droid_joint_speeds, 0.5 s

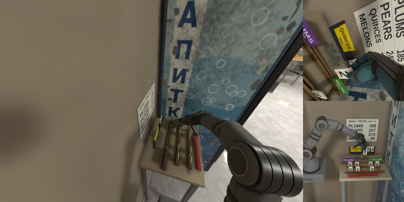R joints 8 22 16 100 50 44 -127, 529 156 170, 41 6 -91, -3 100 5, 2, tips 13 32 104, 18 47 105, 4 47 106. Torso joints 569. Base. Camera 24 184 709, 79 23 -57, 28 -96 0

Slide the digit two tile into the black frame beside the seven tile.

[-0.42, 0.14, 0.04, -0.24, -0.23, -0.30, 0.47, 1.00, 0.000, -0.002, 0.000, 0.000, 0.000, 0.000, 0.000, 0.000, 0.000, 0.000, 0.000, 0.000, 0.000]
